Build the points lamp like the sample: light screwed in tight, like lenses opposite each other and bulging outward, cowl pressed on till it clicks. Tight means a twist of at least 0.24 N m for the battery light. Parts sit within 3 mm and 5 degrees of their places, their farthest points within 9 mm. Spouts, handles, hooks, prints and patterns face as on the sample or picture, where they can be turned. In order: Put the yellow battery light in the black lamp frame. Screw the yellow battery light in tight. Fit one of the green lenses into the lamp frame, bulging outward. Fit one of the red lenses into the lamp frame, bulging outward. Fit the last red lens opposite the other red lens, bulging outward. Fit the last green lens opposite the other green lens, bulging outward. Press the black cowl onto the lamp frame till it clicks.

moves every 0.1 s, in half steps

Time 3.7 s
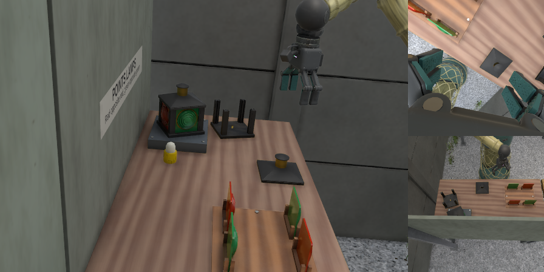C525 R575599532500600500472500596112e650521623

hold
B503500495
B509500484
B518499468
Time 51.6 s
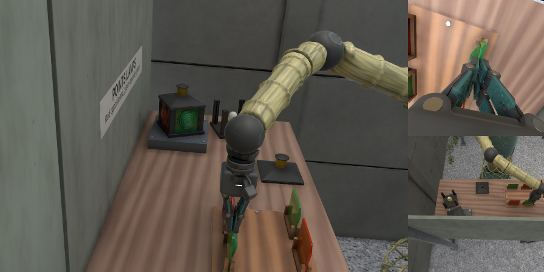C525 R529653454500600501400500502003e593568552

R500430500
R501404504500502500500
R502386516500504500500e520448518
R503380535500508500500e520444535
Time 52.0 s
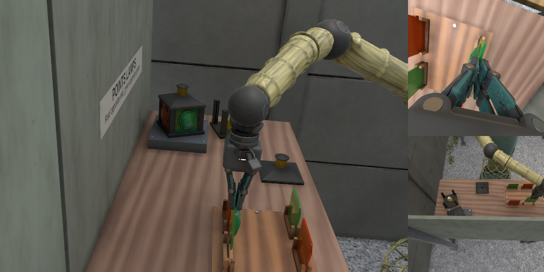C525 R530635456500600501400500504003e596559554

R505392567500514500500e522438562
R510416595500520500500e523438586
R511442614499524498500e524446604
R511464625499526498500e524454611
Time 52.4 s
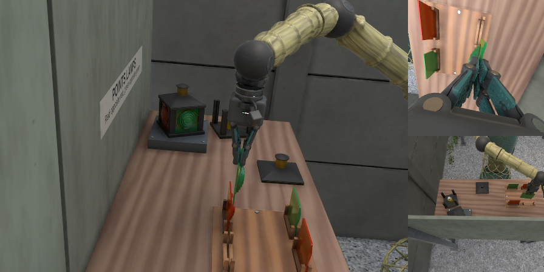C525 R531616474499600500401499517003e601546571

R511482631500528500500e526462614
R512492633502528499500e529470611
R512496633501526497500e532476608
R512496633499526498500e537478606
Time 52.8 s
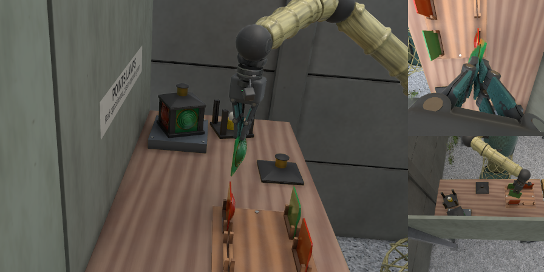C525 R534614499499600500406499534003e608539596

R512496633500526500500e540480602
R512496633502528499500e543486599
R511496631502528499500e546488594
R511498631501526497500e549492590
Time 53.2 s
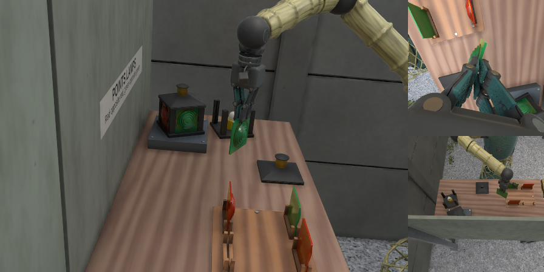C525 R536613527499600500415499553003e617535618

R513496630499526498500e551494590
R513498630500526500500e554498586
R512496633502528499500e555500584
R511496631502528499500e555504579
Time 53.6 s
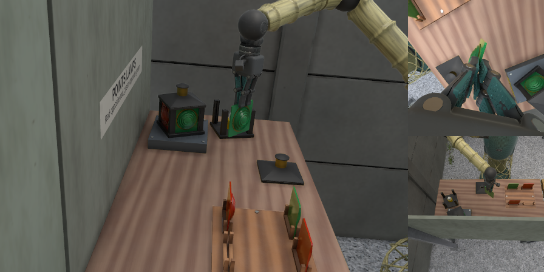C525 R539613559500600500429500570003e629535637

R511496631500526500500e558506576
R513496630500526500500e558508572
R513494630502526499500e556510566
R513494630502526499500e555512562
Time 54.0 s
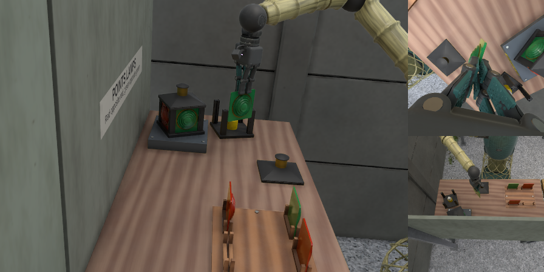C525 R542612588499600499444500583003e642537653

R511496631502526499500e556516560
R511496631500526500500e554516556
R513496630500526500500e553518552
R512498629502526499500e549520547
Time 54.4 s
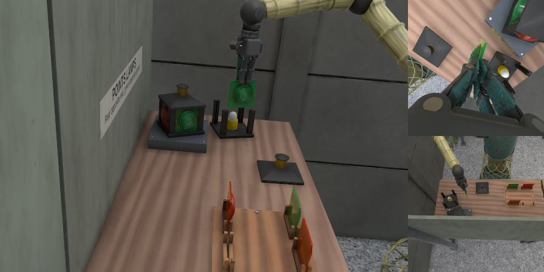C525 R545612613499600499459501591003e654541666

R511506620502522499500e542522541
R510516606502516499500e534524538
R507530579502508499500e523526530
R504540554502504499500
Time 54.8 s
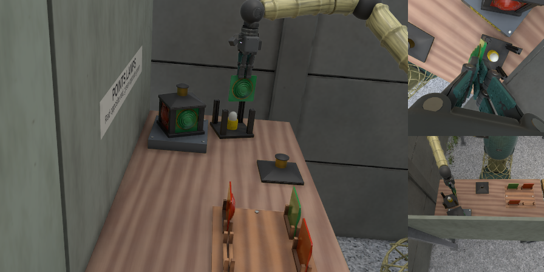C525 R547616639500600499473500596003e662546674

R502538527
R499528509
R500514500
R501502497
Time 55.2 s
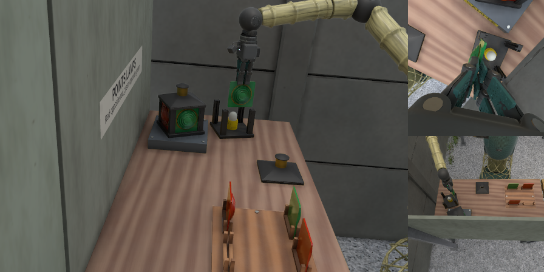C525 R547622643500600500474500596003e662549676

hold
hold
hold
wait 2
R500496496
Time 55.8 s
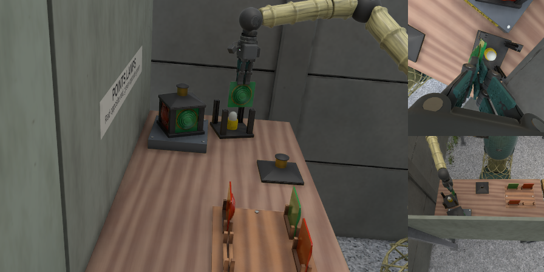C525 R548623643500600500474500596003e662549676

hold
hold
hold
R499508503
R497518503
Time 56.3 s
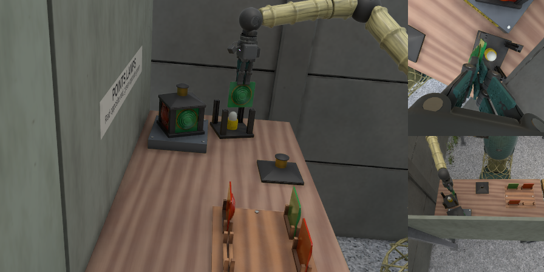C525 R547623643500600500474500596003e662549676

R499522503
R500522500
R501528497e497516508
R501540497
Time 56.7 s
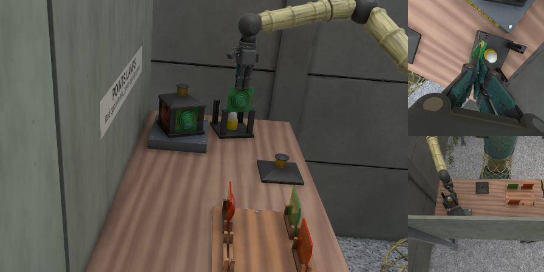C525 R547628644500600500474500596003e661551677

R499556498
R499562498
R501566497e488526509
R502562499
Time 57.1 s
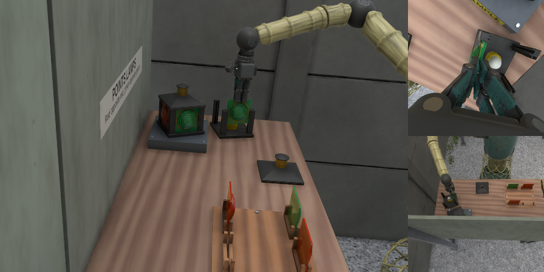C525 R547643643500600500474500596003e658556678

R502550499
R502536499
R501520497
R501512497
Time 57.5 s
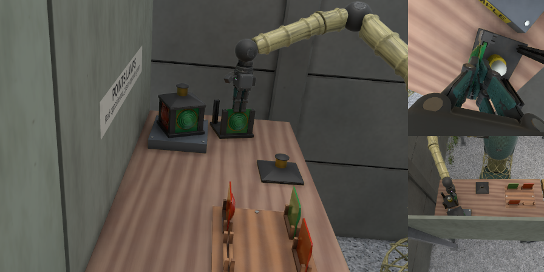C525 R547652644500600500474500596003e656558678

hold
hold
hold
hold
